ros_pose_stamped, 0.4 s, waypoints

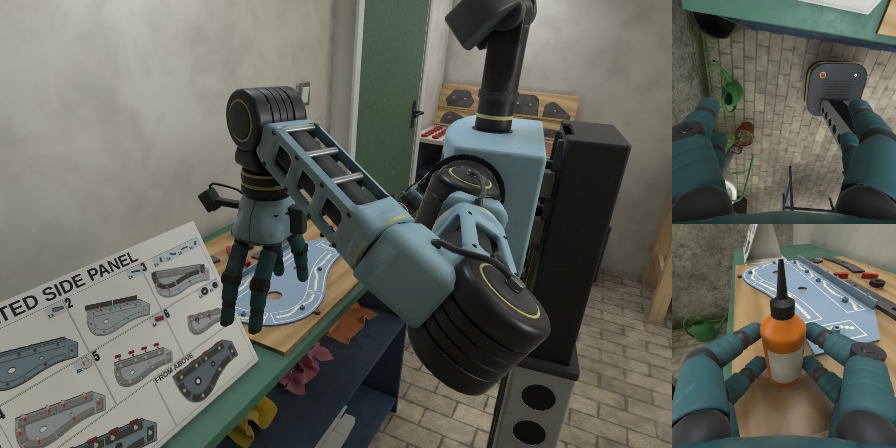R 357 -356 876, 36 90 -25, 93 -38 -1, 33, tips 19 -25 131, 19 24 131, -19 25 131, -19 -25 131. L 272 409 1124, 0 0 -100, 0 -100 0, 112, tips 19 66 131, 19 -66 131, -19 -66 131, -19 66 131. Base. Camera 16 884 1444, 31 -87 -38, -93 -35 5
right_pose: {position: {x: 0.3575, y: -0.3558, z: 0.8760}, orientation: {x: -0.659, y: -0.438, z: -0.505, w: 0.344}}
right_gripper: {position: 0.0333}
right_thumb: {thumb_x: 0.0187, thumb_y: -0.0252, thumb_z: 0.1306}
right_index: {index_x: 0.0186, index_y: 0.0243, index_z: 0.1307}
right_middle: {middle_x: -0.0186, middle_y: 0.0250, middle_z: 0.1311}
right_ring: {ring_x: -0.0186, ring_y: -0.0251, ring_z: 0.1306}
left_pose: {position: {x: 0.2719, y: 0.4093, z: 1.1236}, orientation: {x: -1.000, y: 0.000, z: 0.001, w: 0.000}}
left_gripper: {position: 0.1117}
left_thumb: {thumb_x: 0.0186, thumb_y: 0.0661, thumb_z: 0.1310}
left_index: {index_x: 0.0186, index_y: -0.0661, index_z: 0.1311}
left_middle: {middle_x: -0.0186, middle_y: -0.0661, middle_z: 0.1311}
left_ring: {ring_x: -0.0186, ring_y: 0.0661, ring_z: 0.1310}
base: {forward: 0.0000, left: 0.0000, turn_left: 0.000}

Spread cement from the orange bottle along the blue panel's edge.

right_pose: {position: {x: 0.3564, y: -0.3583, z: 0.8770}, orientation: {x: -0.659, y: -0.438, z: -0.505, w: 0.344}}
right_gripper: {position: 0.0554}
right_thumb: {thumb_x: 0.0187, thumb_y: -0.0352, thumb_z: 0.1306}
right_index: {index_x: 0.0186, index_y: 0.0353, index_z: 0.1307}
right_middle: {middle_x: -0.0186, middle_y: 0.0351, middle_z: 0.1308}
right_ring: {ring_x: -0.0186, ring_y: -0.0358, ring_z: 0.1307}
left_pose: {position: {x: 0.2721, y: 0.4093, z: 1.1235}, orientation: {x: -1.000, y: 0.000, z: 0.001, w: 0.000}}
base: {forward: -0.0001, left: 0.0000, turn_left: 0.000}
